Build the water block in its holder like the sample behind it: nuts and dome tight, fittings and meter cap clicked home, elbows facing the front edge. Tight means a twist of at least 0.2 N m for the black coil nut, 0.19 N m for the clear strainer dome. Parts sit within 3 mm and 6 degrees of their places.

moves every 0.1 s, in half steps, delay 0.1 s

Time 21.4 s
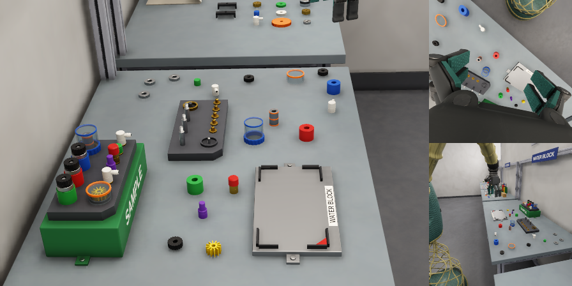C531 R553628589500600501526501404112e601533692

hold
B502500506
B506500521
R499500496 B509500537
B511500544
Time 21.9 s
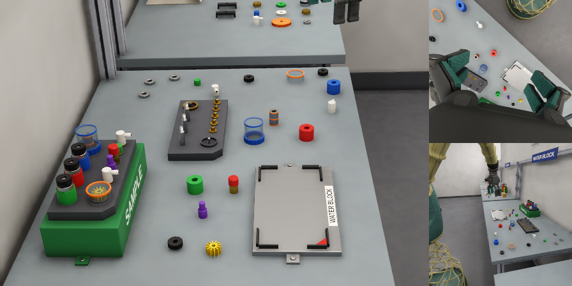C531 R551628579500600500532500405112e593533685

R499500494 B510500538
B506500522
R503498505
R505498507
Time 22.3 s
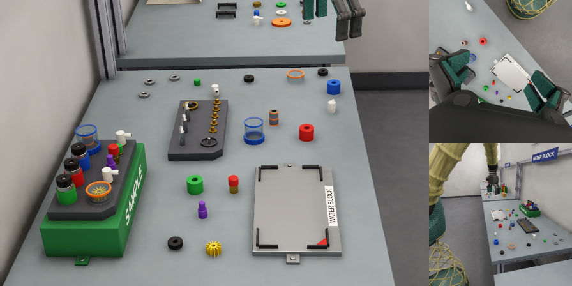C531 R549628566500600501539501408112e583533675

hold
hold
hold
hold
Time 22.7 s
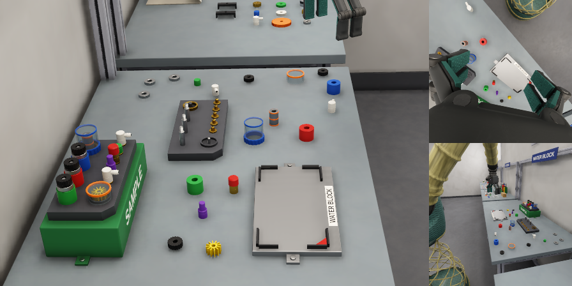C531 R549628566500600501539501408112e584533675

R486492507498502500500
R467490514498506500500
R438510526500510500500
R411534537500514500500e475530511
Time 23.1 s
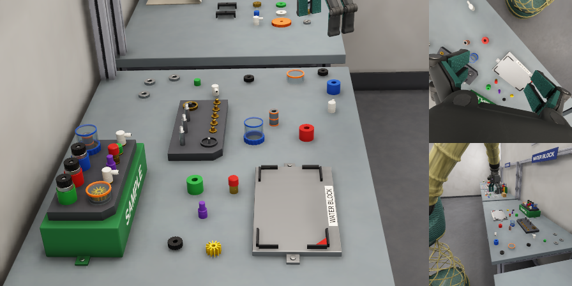C531 R542628570500600500535500406112e583535677

R398552543500518500500e465540511
R393562546500518500500e464540505
R395564546500518500500e465540501
R397566545502518502478e464540497
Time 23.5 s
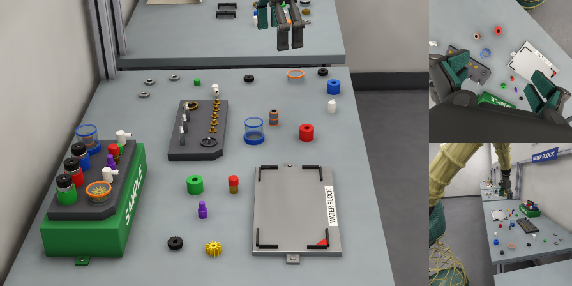C531 R519640580501600499522499402112e575544679

R398568543502518502500e463540493
R397570545500516502500e461542490
R397572545500516502500e462544488
R400572543502518502500e460548484
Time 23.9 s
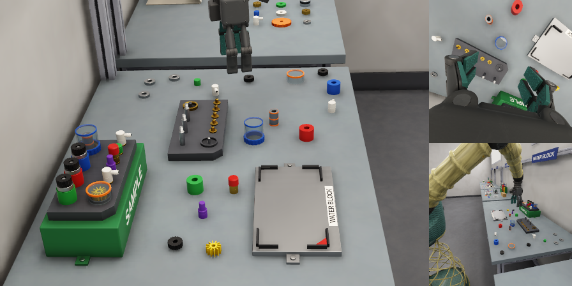C531 R496655589501600499510499400090e566554677

R402574542502518502500e459550482
R404574540500516502500e459552480
R413572536499514504500e462550478
R429566531501512504500e467546479
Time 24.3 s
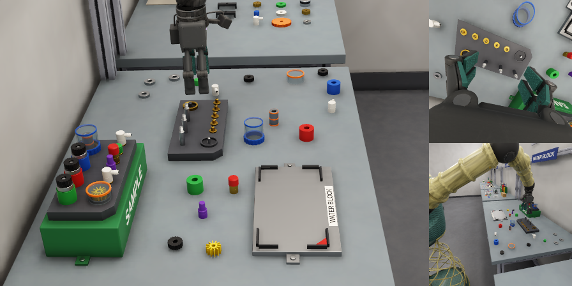C531 R476671598501600499497499400090e557565672

R451550521502508502500e476536485
R473536511500506502500
R489522504
R498512500
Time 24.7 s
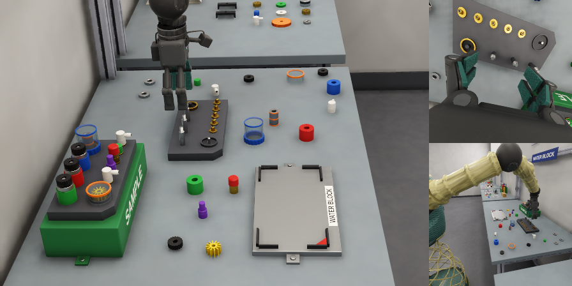C531 R468680602501600499492499400090e553571670

R500506498
hold
hold
hold
hold
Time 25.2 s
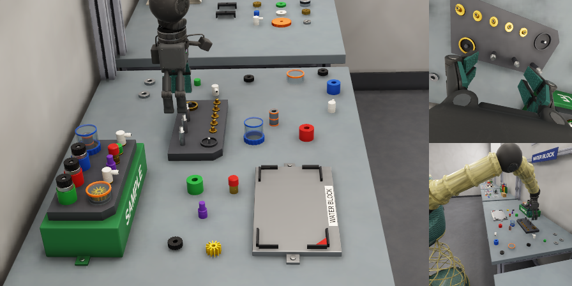C531 R468681602500600499493499400090e553572670

hold
hold
R503498496
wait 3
R507500495500500500488
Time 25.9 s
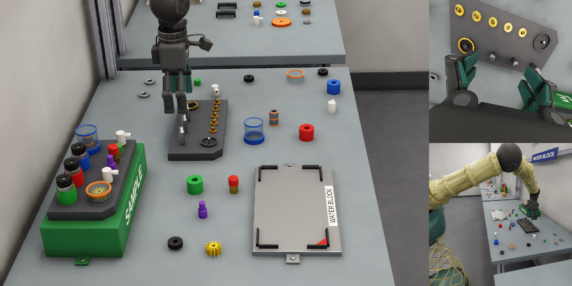C531 R468681601500600499493499400090e553572669

R514504493
R516510491
R514520491
R511534494
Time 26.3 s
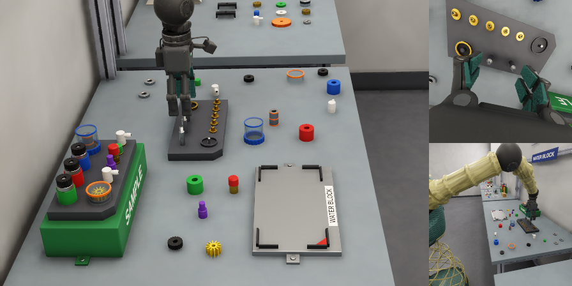C531 R471683600500600499493499400078e553571669

R507544497e489522496
R502542500e488524498
R500532500500498500500
R500518498
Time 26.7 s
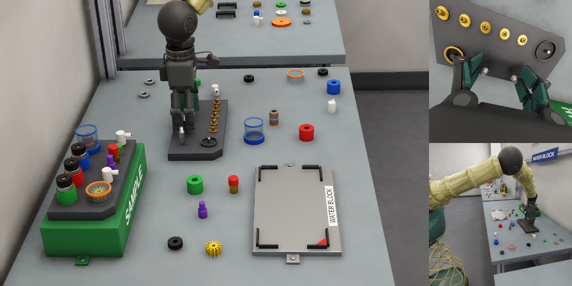C531 R472692599500600499493499400078e551575668

R502508498500500500474
R502500500500500500500
R500498500500498500500
hold
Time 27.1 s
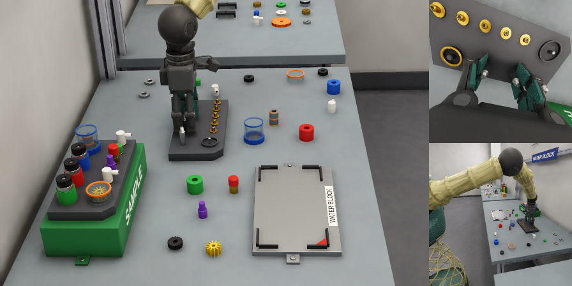C531 R472693600500600500494500400059e551576668

R500500498
hold
R502500498500498500490
R502496498
R503474496
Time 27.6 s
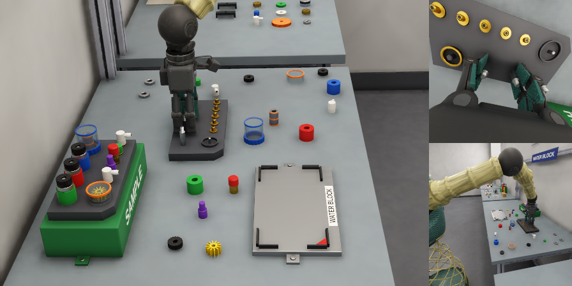C531 R472693599500600500494500400059e551576668

R508446489502500500500
R529420467e519456498
R550412445e522450494
R564428425e518450479
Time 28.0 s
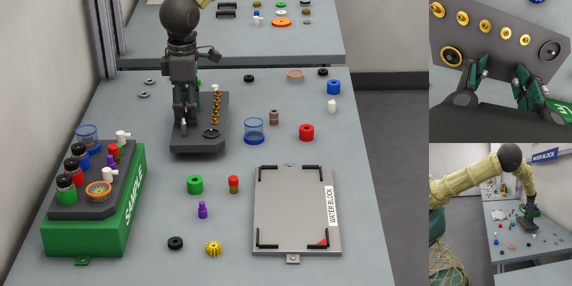C531 R476682595499600500494500400059e555567667

R572450414e513454466
R577472409500502498500e509462457
R580482408e505466452
R583494409
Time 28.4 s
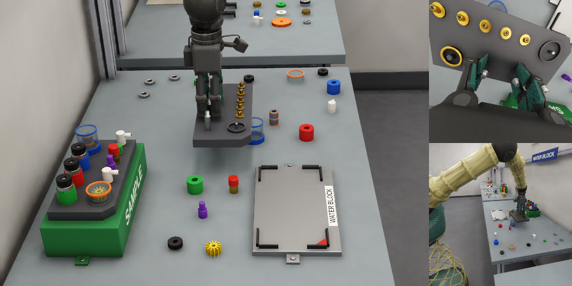C531 R491674577499600501493501400059e557558659

R581500408498500498500
R579508410e498482438
R576512413e496490436
R568518426e496494438
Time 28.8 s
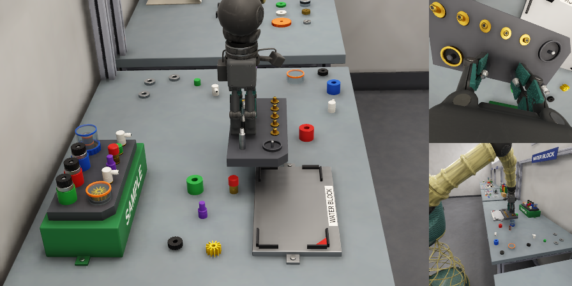C531 R508675557499600500493500400059e557553644

R555520438e495498444
R539520457e494504460
R523520476
R510516492
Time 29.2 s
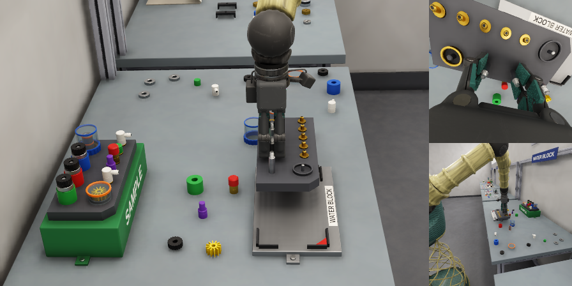C531 R519681545499600500493500400059e557553635

R502508498
R500502500
hold
R502496500500502498500
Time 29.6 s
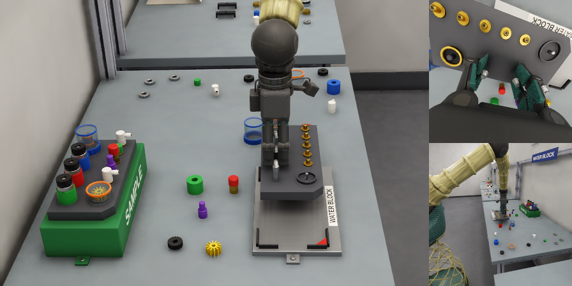C531 R519683545499600500493500400059e556553634

R502496500
R502496500500500498500
hold
hold
R500484488
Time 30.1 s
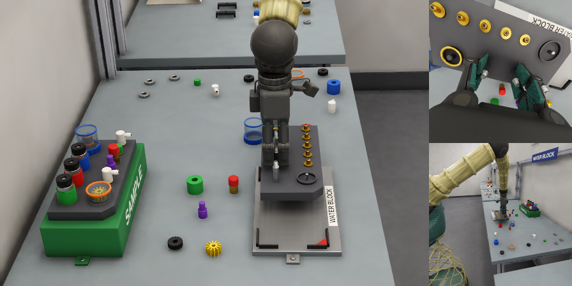C531 R519683545500600500492500400059e556554634

R499474475
R496478456
R496492440e493512454
R495502434500498498500e488520447
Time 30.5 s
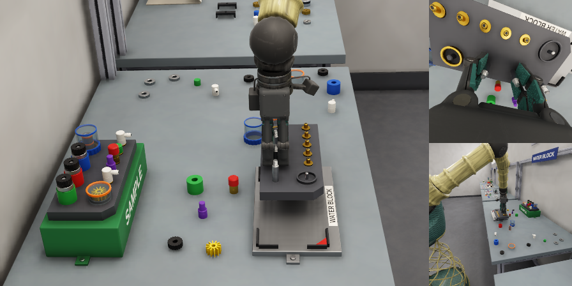C531 R519680538500600500492500400059e556554627

R494508436e489522445
R494510440e490522447
R496512446e491524453
R498514461e493520466
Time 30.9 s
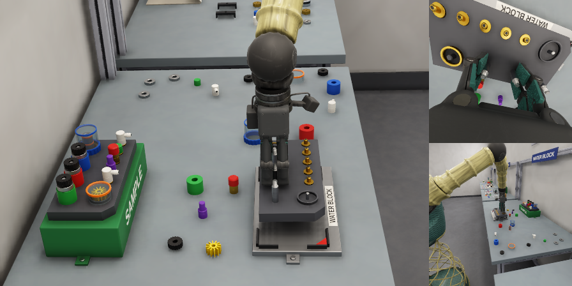C531 R517683524501600500493500400059e554559616

R500514478500498500500e494514478
R500508492e496508491
R502504498e496506497
R502506500e498506500
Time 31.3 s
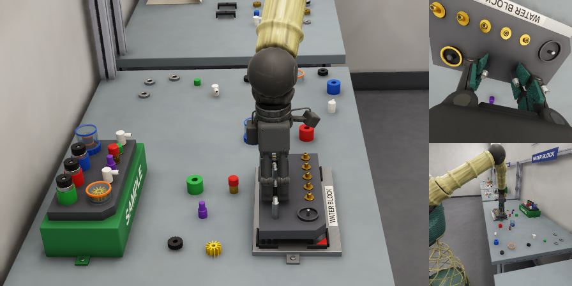C531 R517686520500600500494500400059e553561612

R502508500e498506500
R502508500e496508499
R502506500e496506497
R502506500e496506497
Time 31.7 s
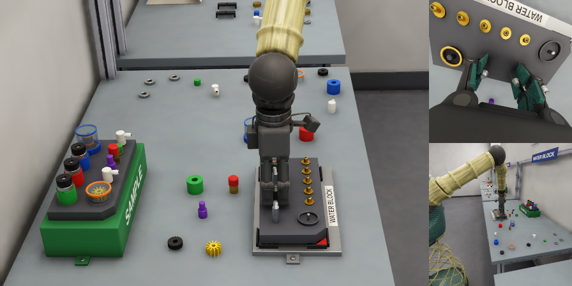C531 R517689520500600500494500400059e552562611

R500508500e496506499
R500508500e496508501
R500504500e498506500
R500504500e498506498
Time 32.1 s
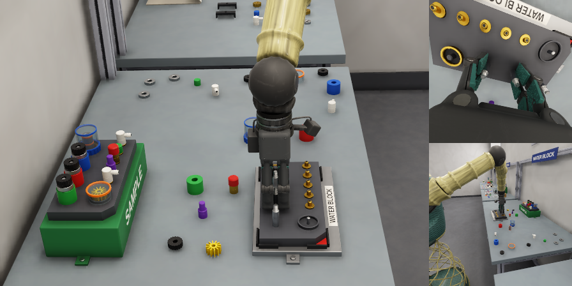C531 R517691520500600500493500400059e552563611

Re498504498
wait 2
R500502498
R499502496
hold
R499502494
hold
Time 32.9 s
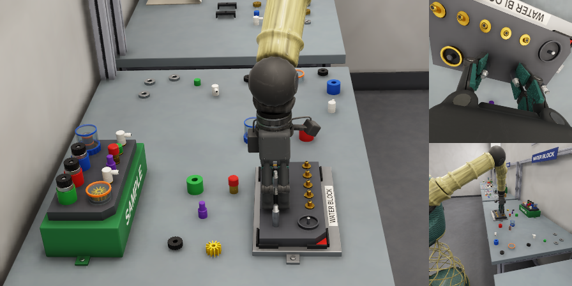C531 R517691520500600500493500400059e552563611

hold
R501502496
R500502498
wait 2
R500502498
R501502496
R501502494
hold
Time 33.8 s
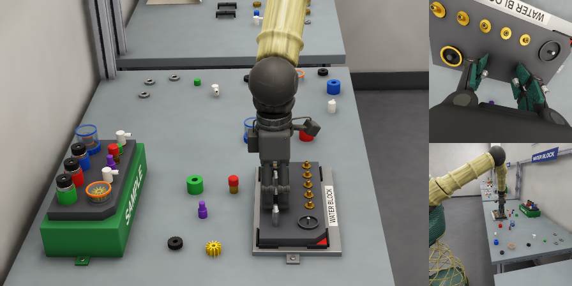C531 R517691520500600500493500400059e552563611

hold
hold
R500502498
hold
R500502500
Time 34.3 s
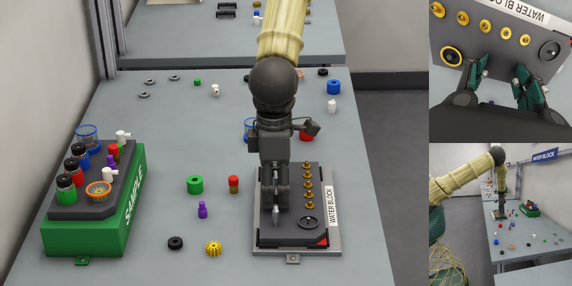C531 R517691520500600500493500400059e552563611

hold
hold
R500496498500500498500
hold
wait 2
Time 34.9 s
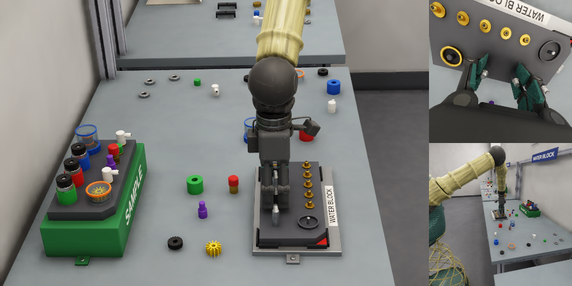C531 R517691520500600500493500400059e552563611

R500500500500500500513
hold
hold
hold
R500496500
